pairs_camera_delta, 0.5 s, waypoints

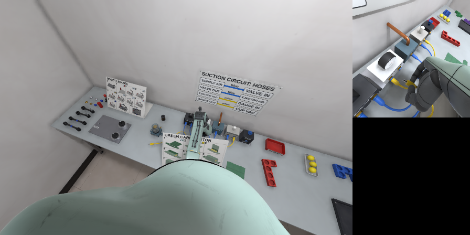R 191 105 1016, -32 34 88, 91 37 19, 0, tips 22 42 127, 25 68 130, 8 54 76, -13 52 67. Base. Head 20 55. Camera 993, 0 -58 -82

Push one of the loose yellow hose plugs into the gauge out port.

position x=+34 y=+32 z=+45 rotation rx=-5.2 ry=+2.0 rz=+9.1 grip=+1 thumb thumb_x=+4 thumb_y=+22 thumb_z=-12 index index_x=+5 index_y=-22 index_z=-14 middle middle_x=+0 middle_y=+0 middle_z=+0 ring ring_x=+0 ring_y=+0 ring_z=+0 | base forward=+0 left=+0 turn_left=+0.0
